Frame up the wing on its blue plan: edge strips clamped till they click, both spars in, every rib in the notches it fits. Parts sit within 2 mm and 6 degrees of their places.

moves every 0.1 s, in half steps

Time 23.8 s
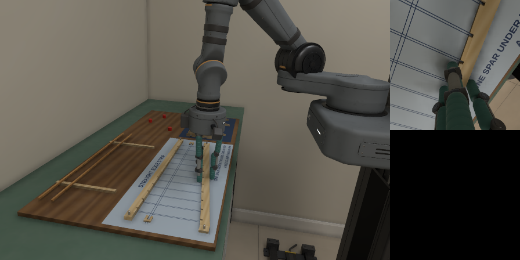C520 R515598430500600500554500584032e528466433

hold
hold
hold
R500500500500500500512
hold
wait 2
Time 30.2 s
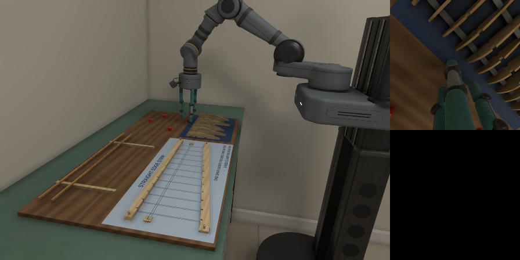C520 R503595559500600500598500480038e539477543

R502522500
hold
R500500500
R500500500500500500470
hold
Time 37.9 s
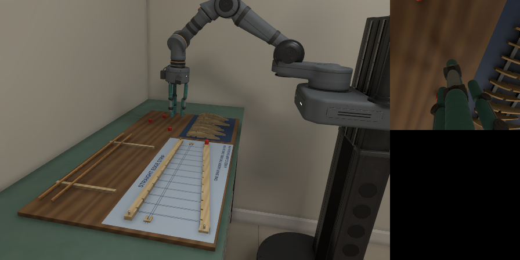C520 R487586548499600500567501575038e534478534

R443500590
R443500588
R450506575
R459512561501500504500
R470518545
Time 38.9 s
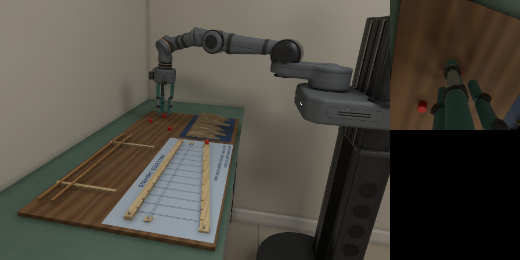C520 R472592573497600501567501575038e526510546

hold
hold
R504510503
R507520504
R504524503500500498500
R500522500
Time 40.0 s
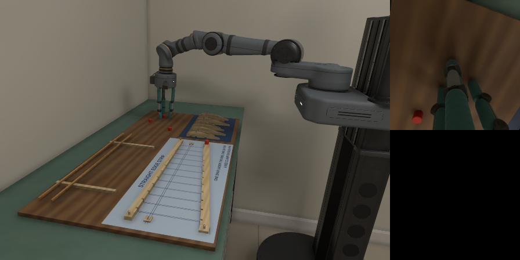C520 R473597574498600501567501575038e526512547

hold
hold
hold
hold
hold
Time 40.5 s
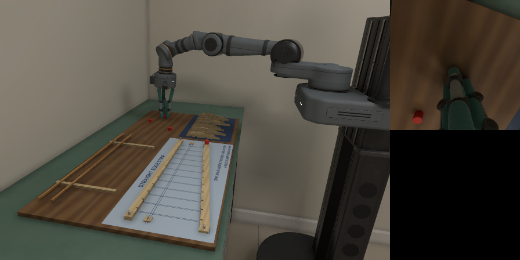C520 R473597574498600501567501575015e526512546

hold
hold
R500494500
R500484500
R504462491
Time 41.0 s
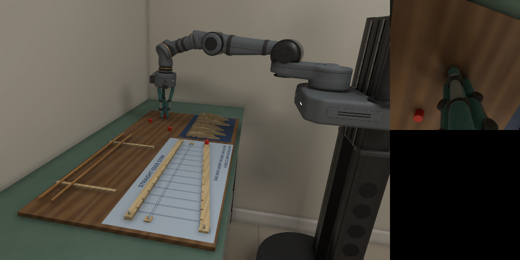C520 R473596574498600501567501575014e526511546

R508444473
R518450442
R527472416e520402461
R533490397
R537498391499500496500
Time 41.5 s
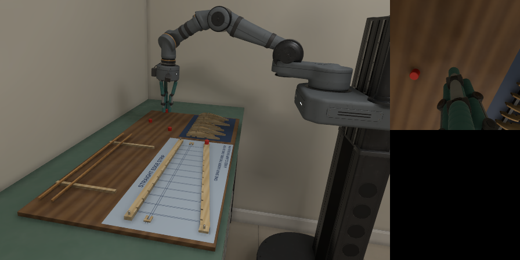C520 R477586556497600502566501575014e530486538

R537502391
R535502389
R535502389
R535500389
R533500390498500498500
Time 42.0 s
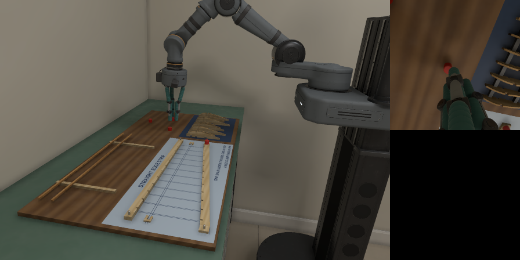C520 R486586526498600501566500575014e533474521

R532500392
R532500392498500498500
R531504398498500498500
R523518425
R513532458
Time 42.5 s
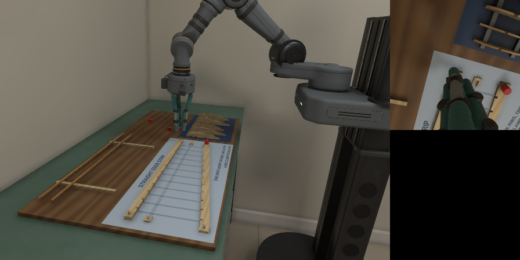C520 R494588500499600501567500575014e534470504

R506528483
R501514496
R500502500
hold
hold
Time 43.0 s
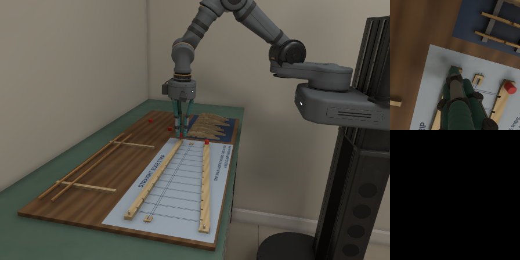C520 R495591497499600500567500575014e533472503

R500502502
R501504504500500498500
R502506502
R500508500
R500508500
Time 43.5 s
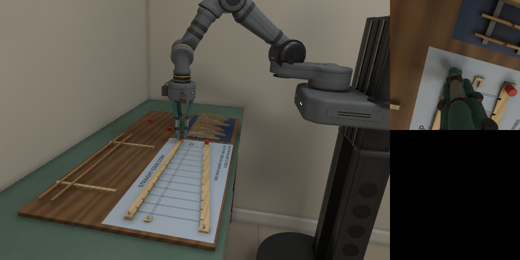C520 R495593498500600500567499575014e532473503

R500508500
hold
hold
hold
R500504500
R500510500
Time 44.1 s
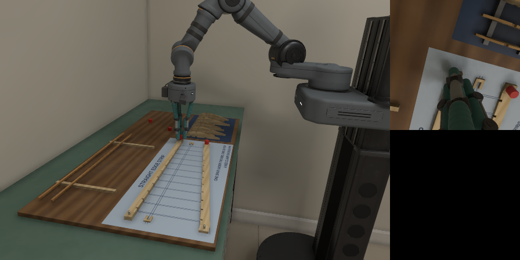C520 R495594498500600500567500575014e532474503

R500512500
R500514500
R500518500
R500522500
hold
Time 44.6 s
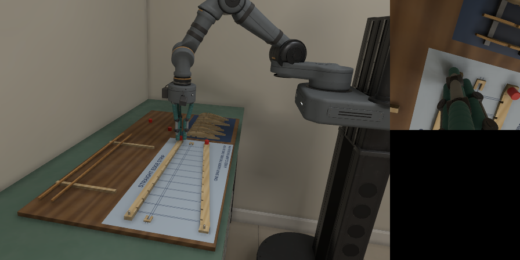C520 R495595498500600500567500575014e531475503

hold
R500510500
R500502500500500498510
R500498500500500500507
R500498500500500500500
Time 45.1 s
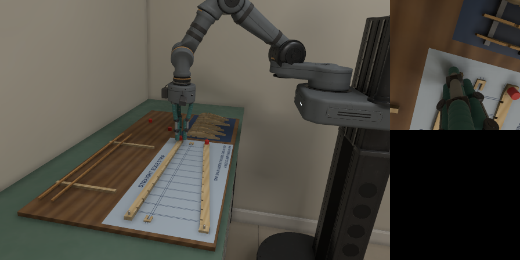C520 R495595498500600500567500575019e531474503

hold
hold
R500492500
R500480502500500500516
R495464515
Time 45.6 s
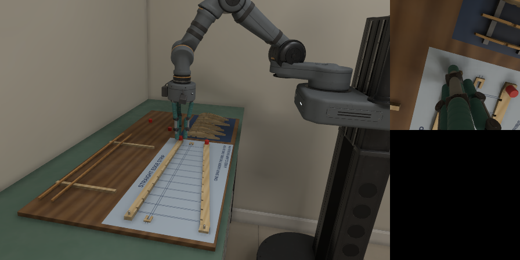C520 R495592498500600501567500574022e532473503

R487456532
R476470558
R465490581
R463502592
R462502594
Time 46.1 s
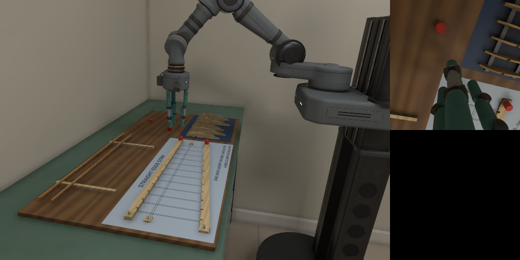C520 R488586515500600500567499575038e532473514

R467508583
R471518570
R481526543
R491528516
R498516502
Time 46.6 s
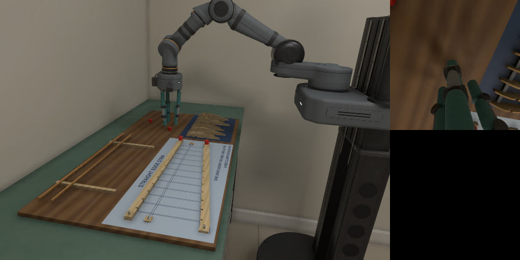C520 R482591530501600500567499574038e528481523

hold
R500500500500500502500
hold
hold
R501510496
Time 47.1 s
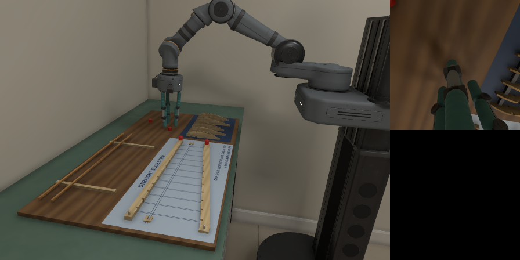C520 R482592530500600500567500575038e528481523

R503520496
R503526496
R502524498
R500516500
hold
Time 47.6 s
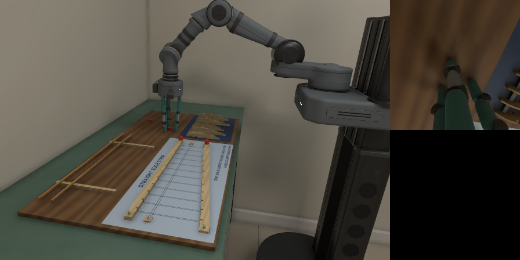C520 R483597530500600500567500574038e527484523

R500500500
R502500500500500500470
hold
R500500500
hold
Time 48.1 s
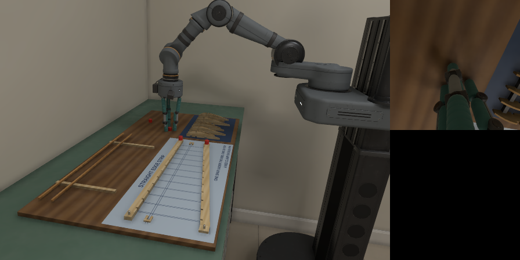C520 R483597530500600500567500574023e527484523

hold
hold
hold
hold
R500498500
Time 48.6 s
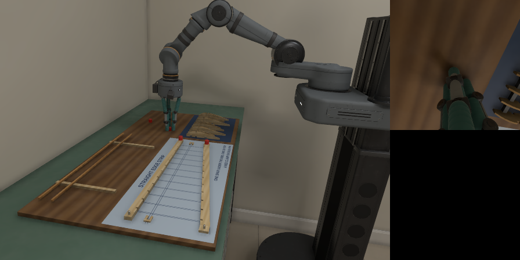C520 R483597530500600500567500574015e527484523

R500494500
R500486498
R502464490
R505444475
R512452443
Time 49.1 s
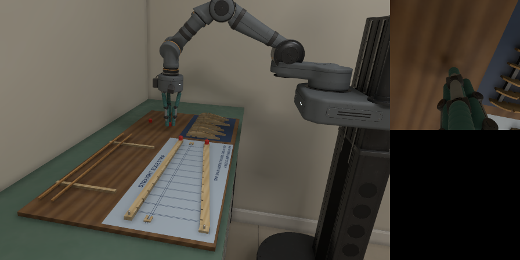C520 R483590527499600500567500574014e529479521

R518472414
R521490396e512478439
R522498392e509488438
R524500393
R522500392
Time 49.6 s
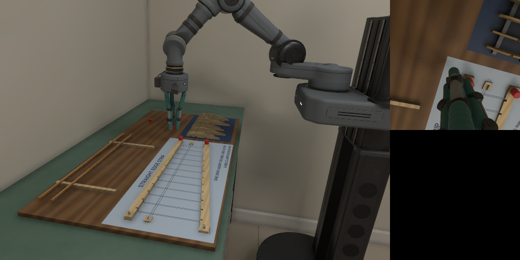C520 R488586501499600501567500574014e532473505

R522500390
R522500392
R522500394
R522500394
R522500392
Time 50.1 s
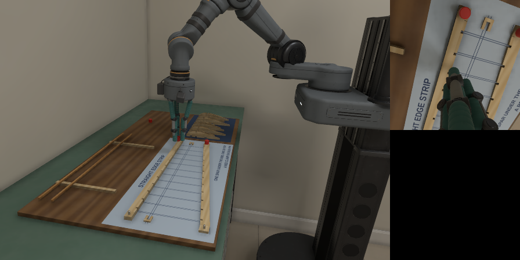C520 R494586471500600500567500574014e534471486

R522500390
R522500392
R522500394
R522500394
R522500390
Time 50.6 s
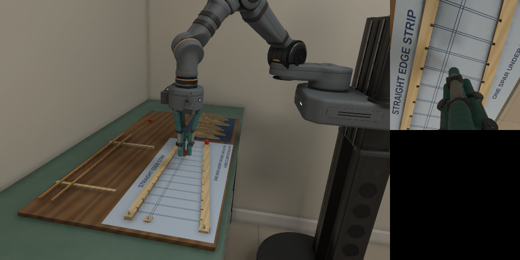C520 R500586442500600501567500574014e537474466

R522500392
R522500392
R522500394
R522500392
R522500390
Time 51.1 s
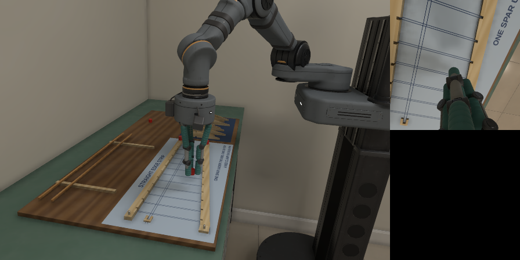C520 R506586413500600501567500574014e541480446

R522500392
R522500392
R522500392
R521502396
R520508404
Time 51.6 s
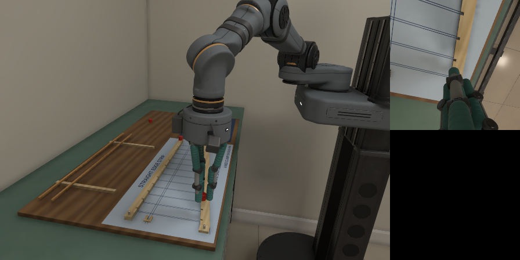C520 R511586383500600501567499574014e546491425

R512524433
R505536464
R499528485
R499512496498500500500
R498502500
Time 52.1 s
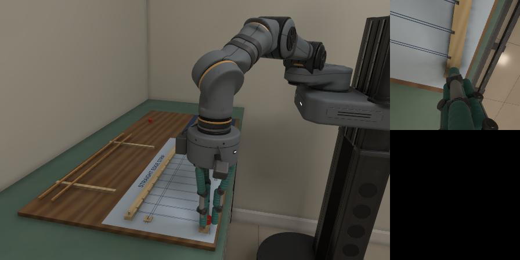C520 R513592373500600500567500574014e548501417

hold
hold
hold
R496502501
R490504500
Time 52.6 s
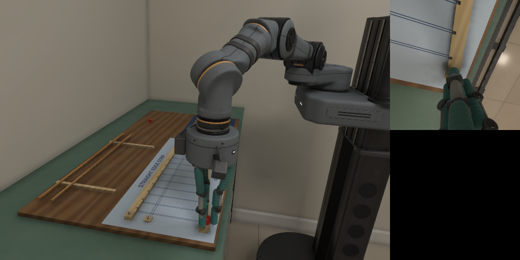C520 R512593374500600500567500574014e548502418

R492506500
R498506500
R500506500
R500508500
hold
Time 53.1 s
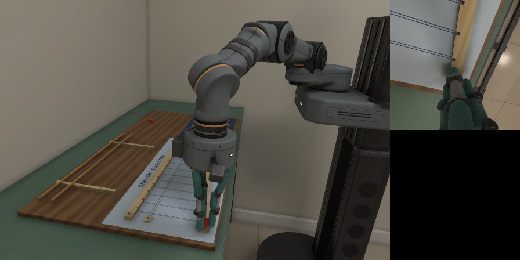C520 R512594373500600500567500574014e547503417

R500504500
hold
hold
R500504500
R500510500
R500512500
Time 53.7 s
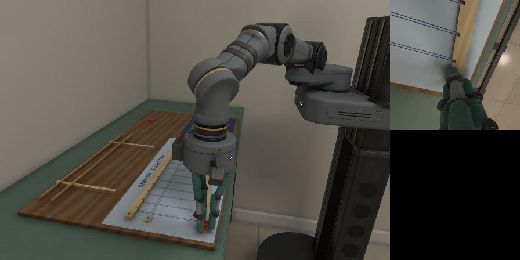C520 R512596373500600500567500574014e547504417

R500512500
R500516500
R500520500
hold
R500520500502500498500
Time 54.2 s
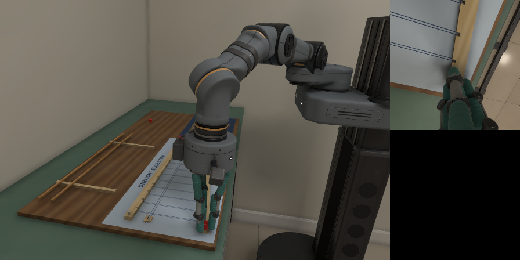C520 R512596373500600500567501574014e547505417

hold
hold
R500526500
R500530500
hold
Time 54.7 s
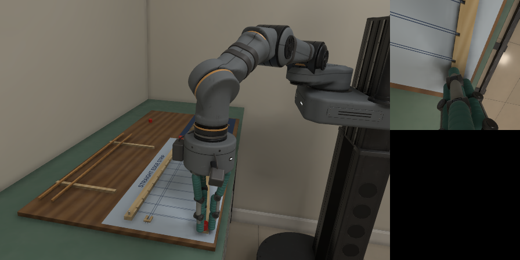C520 R512596373500600500567500574014e547506417

hold
R500514500
R500502500502500500510
R500500500502500500507
hold
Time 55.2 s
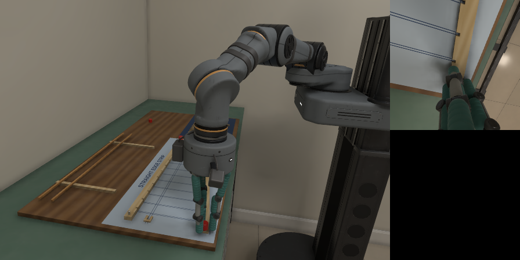C520 R512596373500600501567499574022e548505417

hold
R500496500
R500490500
R499478504500500500516
R494460517
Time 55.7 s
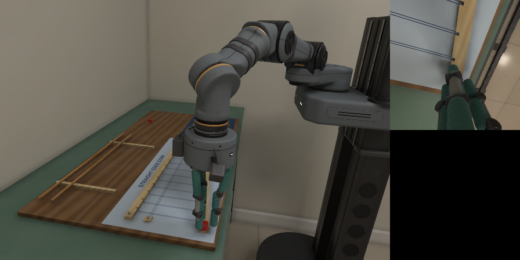C520 R512592374500600501567499574025e548503417

R488450536
R478464569
R470486596500500500500
R465498609500500502500e473450582
R467498610e475460583
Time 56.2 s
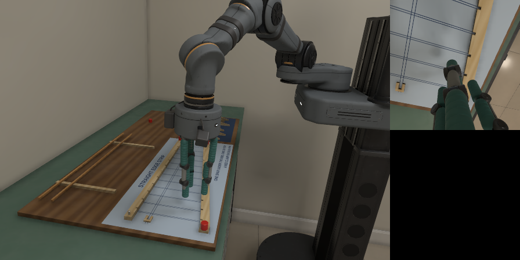C520 R505586396498600500567501574038e543488433

R468500608
R465500609502500500500
R465500609
R465500609502500502500
R467500610
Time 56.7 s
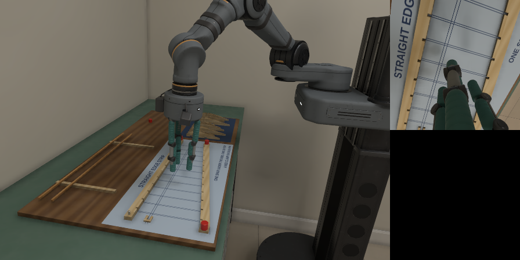C520 R496586426496600501567502575038e537479453

R467500610
R465500609502500502500
R465502609
R468500608
R465500611502502502500
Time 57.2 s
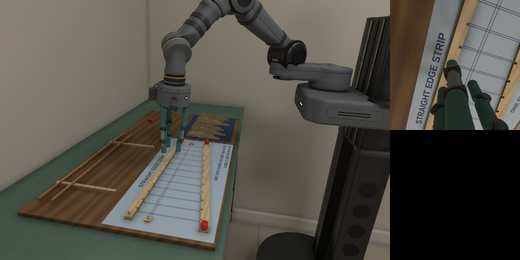C520 R487586456495600501567502575038e533476473

R465500611
R466500607502500502500
R466500607
R466500607502500502500
R465500611
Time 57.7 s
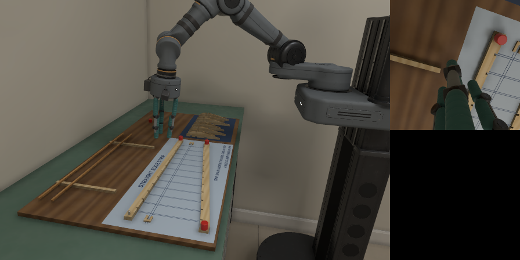C520 R478586485493600502567503574038e529476492

R465500609502500502500
R466500607
R466500607499500504500
R465500609
R468500608502500502500
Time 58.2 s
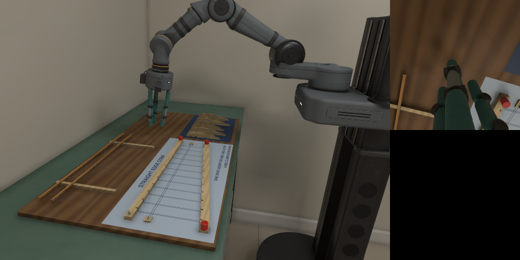C520 R469586515491600502567505575038e526480510

R466500607502500502500
R464500607501500504500
R465500611
R466502607
R468506598501500504500
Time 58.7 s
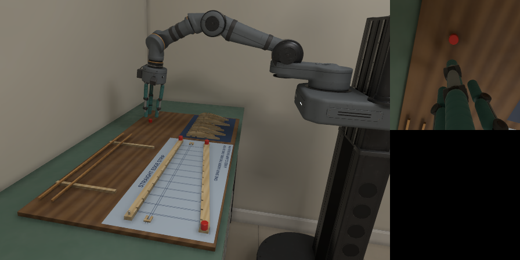C520 R460586545490599502566505575038e522493527

R470510588
R481520555
R489528524
R493518507
hold
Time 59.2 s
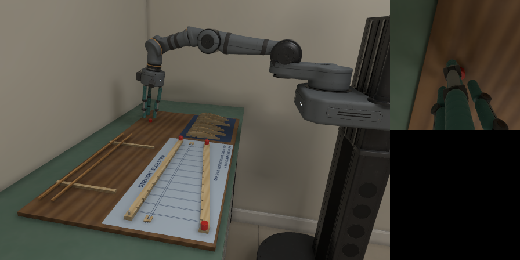C520 R457591555489599502566506575038e521509534

hold
hold
hold
hold
R506510501500500498500
R512520502499500496500
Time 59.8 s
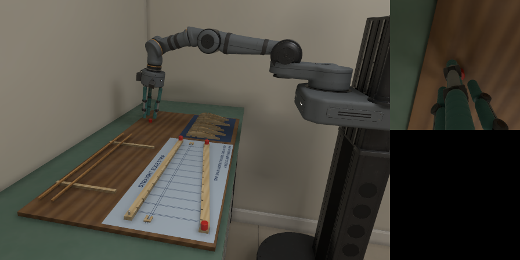C520 R458593555489599502566505575038e521509533

R510528502
R502526500
R500518498
hold
hold
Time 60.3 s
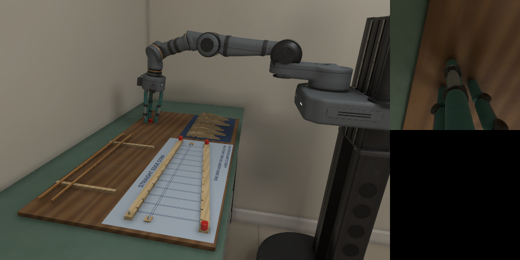C520 R459597555490599502566505575038e520512534

R500500500500500500470
hold
hold
hold
hold
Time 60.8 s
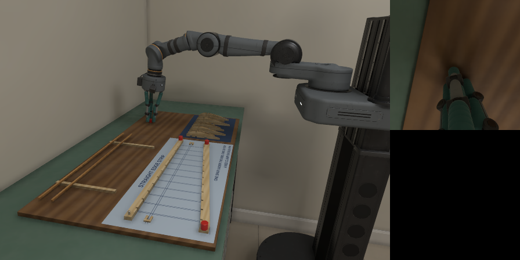C520 R459597555490600502566505575015e520512534

hold
hold
hold
hold
R500494500
